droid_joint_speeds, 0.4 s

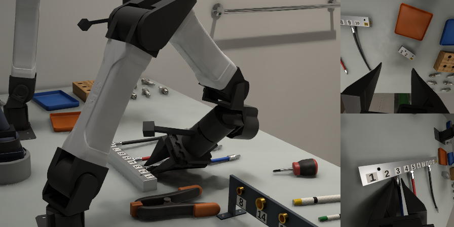R joints 19 29 106 59 48 0, 279 -104 820, -40 57 -72, -9 75 65, 19. L joints 12 7 89 84 91 10, 312 242 955, 0 2 -100, 4 100 2, 75. Camera -97 -1124 1278, 36 88 -30, 93 -37 2

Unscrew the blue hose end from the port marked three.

[0.51, 0.04, -0.46, 0.41, 1.19, 1.00, 0.74, 0.00, 0.00, 0.00, 0.00, 0.00, 0.00, 0.00]
